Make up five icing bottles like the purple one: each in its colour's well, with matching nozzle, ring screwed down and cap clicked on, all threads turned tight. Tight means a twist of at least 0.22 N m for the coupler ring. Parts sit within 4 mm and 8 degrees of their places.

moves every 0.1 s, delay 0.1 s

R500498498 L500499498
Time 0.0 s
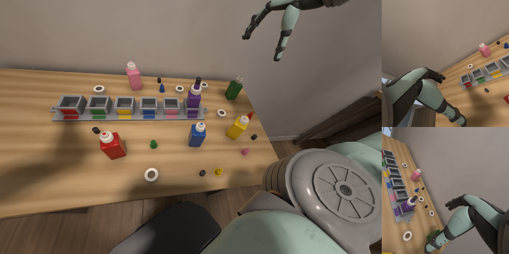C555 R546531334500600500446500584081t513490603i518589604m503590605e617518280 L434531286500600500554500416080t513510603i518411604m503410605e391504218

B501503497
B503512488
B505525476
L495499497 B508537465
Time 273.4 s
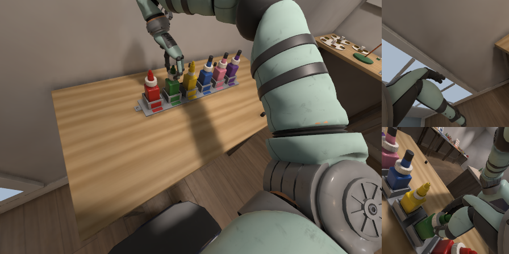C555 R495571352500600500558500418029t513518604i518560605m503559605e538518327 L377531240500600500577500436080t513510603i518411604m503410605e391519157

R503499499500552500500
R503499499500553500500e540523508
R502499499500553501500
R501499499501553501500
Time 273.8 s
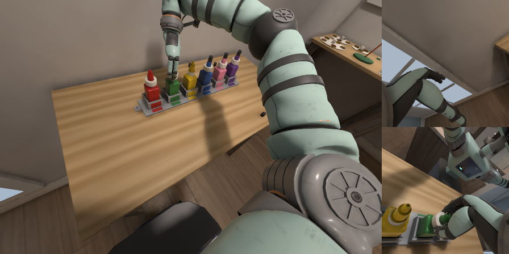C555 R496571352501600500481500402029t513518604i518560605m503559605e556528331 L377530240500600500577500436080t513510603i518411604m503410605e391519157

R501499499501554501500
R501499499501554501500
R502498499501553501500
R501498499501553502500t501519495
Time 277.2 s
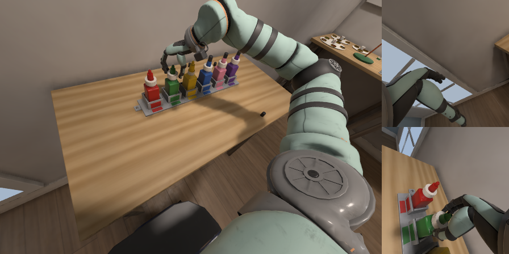C555 R496571352500600500408500540039t512513605i518565606m503565606e587540323 L377530240500600500577500436080t513510603i518411604m503410605e391519158

R501499499500464500500m500504500
R500499500500451500500
R500498500500447500500
R500498499500446500500
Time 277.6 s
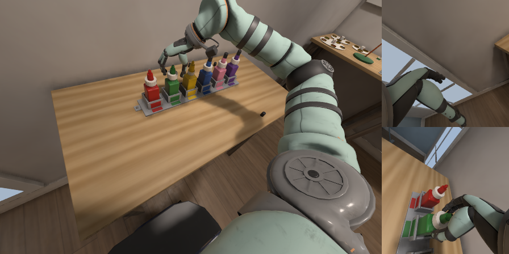C555 R496571352501600500401501485046t513510605i518569606m503569606e580542327 L377530240500600500577500436080t513510603i518411604m503410605e391519158

R500498499500446500500
R500499499501447500500
R501499499501447499500
R501498499501446499500
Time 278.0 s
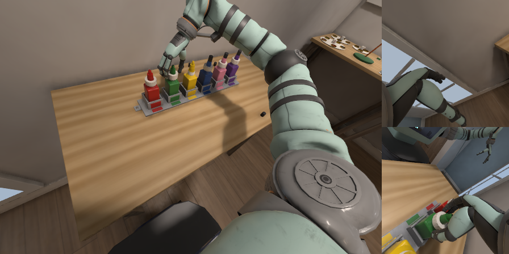C555 R496571352500600500443500418047t513510605i518569606m503569606e562538332 L377530240500600500577500436080t513510603i518411604m503410605e391519157

R500498499501446499500
R500498499501447499500
R501498499501447499500
R501498499501447499500e459462484
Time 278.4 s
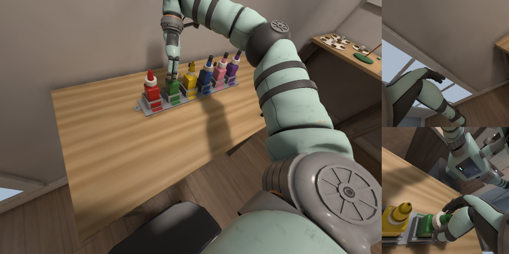C555 R495571352499600499521499402047t513510605i518569606m503569606e543525330 L377530240500600500577500436080t513510603i518411604m503410605e391519157

R502498499501446499500
R503498500501446499500
R503499500501446500500
R502499500501446500500
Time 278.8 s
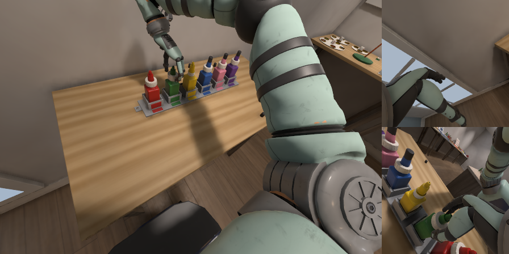C555 R495572353500600500585500448047t513510605i518569606m503569606e534513325 L377531240500600500577500436080t513510603i518411604m503410605e391519158

R502499499501446500500
R502499499500447500500
R502499499500448500500
R502498500500448500500e527494500
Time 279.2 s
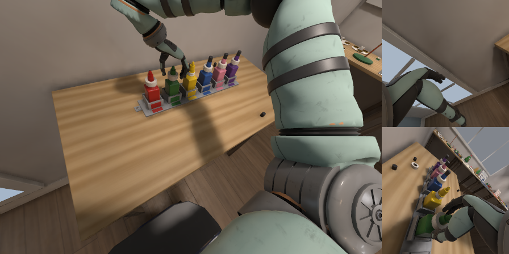C555 R495572352500600500596500528047t513510605i518569606m503569606e541505322 L377531240500600500577500436080t513510603i518411604m503410605e391519158

R501498500500448500500
R501499500500448500500
R501498499500448501500
R502498499500447501500
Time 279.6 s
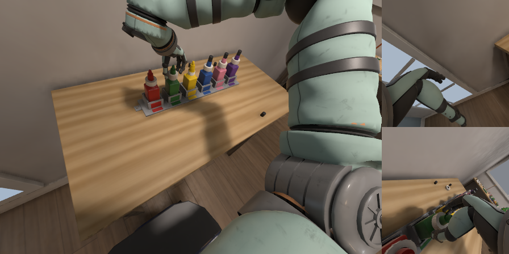C555 R495571352501600500546500589047t513510605i518569606m503569606e558504322 L377530240500600500577500436080t513510603i518411604m503410605e391519158

R502499499500447500500t500501500m500499500
R502499500499448500500t500503500i500499500
R502499500499448501500t501510499i500494499m500497499
R502499500499448501500t500503500i500498500m500499500
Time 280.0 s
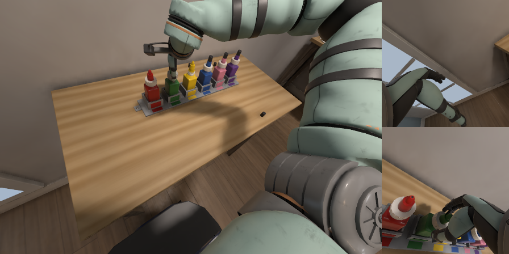C555 R495571352501600500466500594045t513511605i518569606m503568606e578511320 L377530240500600500577500436080t513510603i518411604m503410605e391519158

R502499501499448500500t500509498i500494499m500495499
R501498501499462501500t499497500i500501500m500499500
R501498501499484502500
Rt500494501
